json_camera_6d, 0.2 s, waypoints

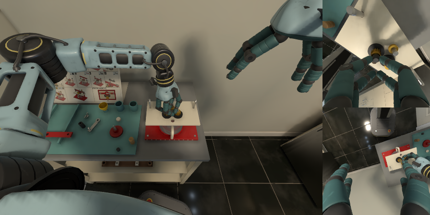R 219 -70 266, 0 63 78, -95 -23 19, 112, tips 19 -66 131, 19 66 131, -19 66 131, -19 -66 131. L 37 12 524, 17 73 66, 71 -55 43, 11, tips 19 13 131, 19 -15 131, -19 -8 129, -19 9 129. Base. Camera 585, 0 -63 -78
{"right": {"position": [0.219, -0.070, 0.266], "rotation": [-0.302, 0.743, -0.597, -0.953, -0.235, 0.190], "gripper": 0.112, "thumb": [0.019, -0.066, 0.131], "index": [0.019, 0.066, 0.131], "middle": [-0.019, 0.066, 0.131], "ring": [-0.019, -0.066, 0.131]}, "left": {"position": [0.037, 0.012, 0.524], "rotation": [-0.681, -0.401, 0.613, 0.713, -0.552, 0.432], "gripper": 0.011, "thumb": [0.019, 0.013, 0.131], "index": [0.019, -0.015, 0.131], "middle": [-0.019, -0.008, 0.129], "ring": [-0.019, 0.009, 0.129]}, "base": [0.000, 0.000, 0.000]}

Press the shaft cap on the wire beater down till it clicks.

{"right": {"position": [0.219, -0.070, 0.266], "rotation": [-0.302, 0.743, -0.597, -0.953, -0.235, 0.190], "gripper": 0.112, "thumb": [0.019, -0.066, 0.131], "index": [0.019, 0.066, 0.131], "middle": [-0.019, 0.066, 0.131], "ring": [-0.019, -0.066, 0.131]}, "left": {"position": [0.037, 0.010, 0.521], "rotation": [-0.683, -0.406, 0.608, 0.713, -0.553, 0.432], "gripper": 0.000, "thumb": [0.019, 0.007, 0.130], "index": [0.019, -0.006, 0.128], "middle": [-0.019, -0.007, 0.129], "ring": [-0.019, 0.008, 0.129]}, "base": [0.000, -0.001, -0.001]}
